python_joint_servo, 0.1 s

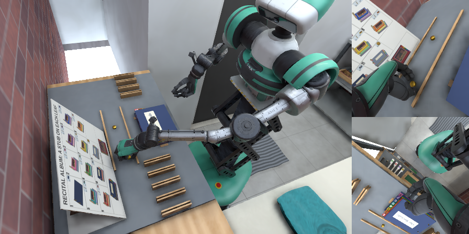R joints -4 33 -25 144 11 -101 -141, 361 -178 114, 88 0 -47, -47 -5 -88, 12, tips 15 33 124, 24 60 125, 6 60 125, -10 41 66, -22 39 60. L joints 66 10 -67 39 64 -42 -7, 672 62 27, 1 0 -100, -86 51 -1, 25, tips 15 -27 124, 24 -67 126, 6 -67 125, -10 -40 66, -21 -39 60. Torso joints 321. Base. Camera 757 578 868, -33 -59 -74, -92 38 11
right.servo_j([-0.062, 0.575, -0.434, 2.505, 0.185, -1.766, -2.466])
right.gripper.move(0.012)
right.move_thumb(0.015, 0.033, 0.124)
right.move_index(0.024, 0.060, 0.125)
right.move_middle(0.006, 0.060, 0.125)
right.move_ring(-0.010, 0.041, 0.066)
right.move_little(-0.022, 0.039, 0.060)
left.servo_j([1.149, 0.177, -1.172, 0.678, 1.110, -0.740, -0.117])
left.gripper.move(0.025)
left.move_thumb(0.015, -0.027, 0.124)
left.move_index(0.024, -0.067, 0.126)
left.move_middle(0.006, -0.067, 0.125)
left.move_ring(-0.010, -0.040, 0.066)
left.move_little(-0.021, -0.039, 0.060)
torso.move(0.321)
base.move(0.000, 0.000, 0.000)

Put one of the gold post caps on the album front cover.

right.servo_j([-0.059, 0.574, -0.434, 2.503, 0.186, -1.767, -2.467])
right.move_ring(-0.010, 0.040, 0.065)
right.move_little(-0.022, 0.039, 0.059)
left.servo_j([1.147, 0.171, -1.172, 0.666, 1.113, -0.737, -0.125])
left.gripper.move(0.018)
left.move_thumb(0.015, -0.032, 0.124)
left.move_index(0.024, -0.062, 0.126)
left.move_middle(0.006, -0.062, 0.125)
left.move_ring(-0.010, -0.040, 0.067)
